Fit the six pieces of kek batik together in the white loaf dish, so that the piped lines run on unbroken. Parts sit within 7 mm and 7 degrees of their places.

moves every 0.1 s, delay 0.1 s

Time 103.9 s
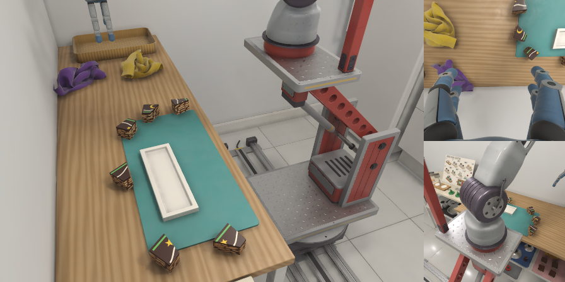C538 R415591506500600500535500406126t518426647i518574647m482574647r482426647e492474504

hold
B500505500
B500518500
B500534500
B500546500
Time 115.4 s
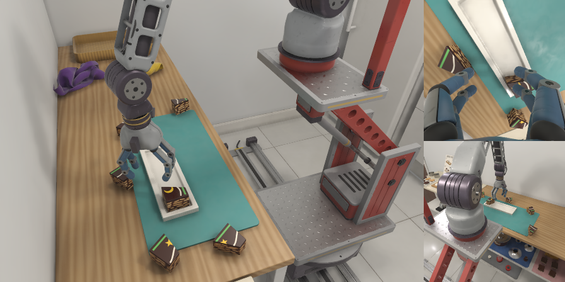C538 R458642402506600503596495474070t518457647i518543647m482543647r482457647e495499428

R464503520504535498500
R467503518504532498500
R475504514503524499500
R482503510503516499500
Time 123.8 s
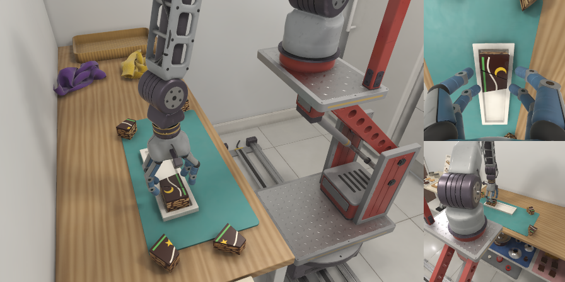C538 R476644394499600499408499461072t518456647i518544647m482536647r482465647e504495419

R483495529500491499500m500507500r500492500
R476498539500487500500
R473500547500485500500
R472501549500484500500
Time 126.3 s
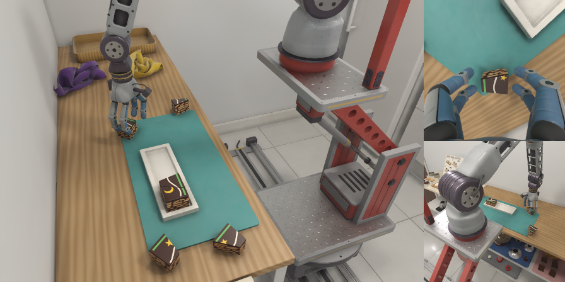C538 R437649462500600500462500407070t518457647i518543647m482542647r482457647e479502467

R500510500
hold
hold
hold
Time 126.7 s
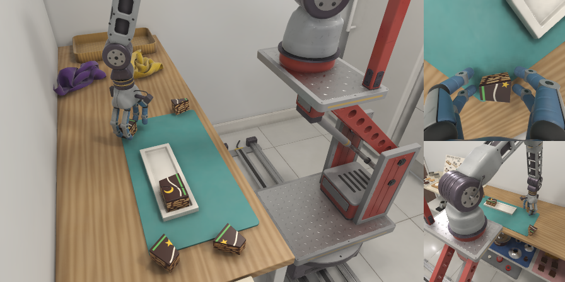C538 R437654462500600500462500407070t518457647i518543647m482542647r482457647e477505467

hold
Rm500490500r500509500
Rm500489500r500512500
hold
Rm500494500
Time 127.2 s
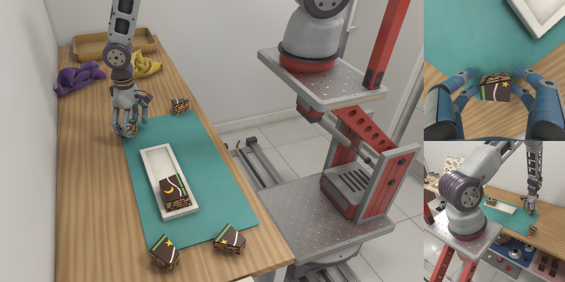C538 R437654462500600500462500407070t518457647i518543647m482535647r482465647e477505467

Rm500492499r500506499
Rm500490498r500509498
Rm500490498r500511498
Rm500489498r500512498
R500500500m500488498r500513498
Rr500513498
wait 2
R500493500
R501484498500501500500
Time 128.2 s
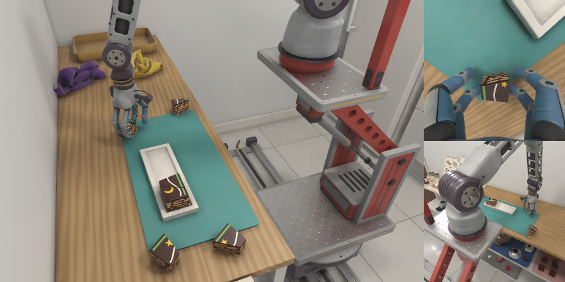C538 R437654462500600500462500407070t518457647i518543647m482532647r482469647e477505467

R505475492500504500500
R510471483500507499500
R518472471500512500500
R524479460500517500500
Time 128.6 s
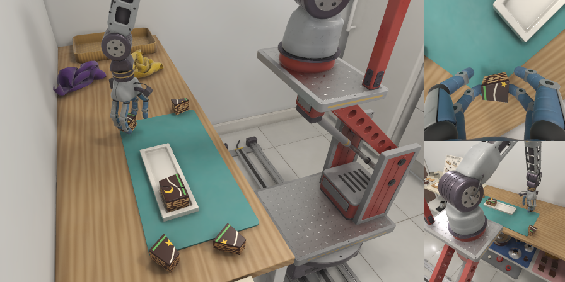C538 R440643457500600500455500411070t518457647i518543647m482531647r482471647e483495463

R529487453500519500500
R530494450500520499500
R531498449500520499500
R531500449500520500500
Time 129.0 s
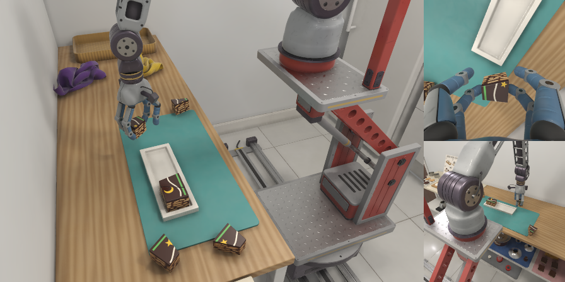C538 R451638440500600500435500424070t518457647i518543647m482531647r482471647e489490452

R532500449500520500500
R531500450500520500500
R528501453500518500500
R525501459499516500500
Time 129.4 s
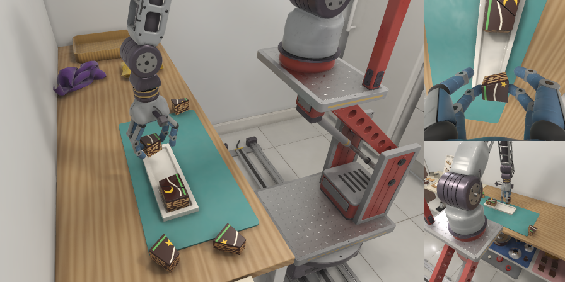C538 R464639418500600501416500446070t518457647i518543647m482530647r482471647e497489437

R519501470499512500500
R512500481500508500500
R505501490
R502502497
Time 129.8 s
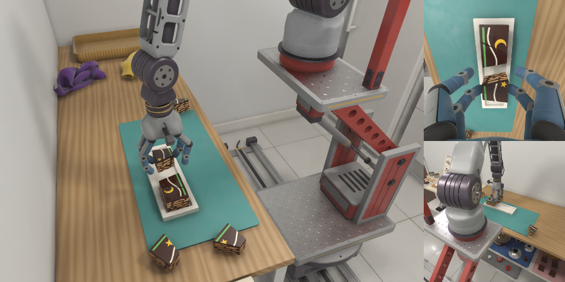C538 R472639405500600501407500463070t518457647i518543647m482530647r482471647e502490427

R500502500499500499500
hold
hold
hold
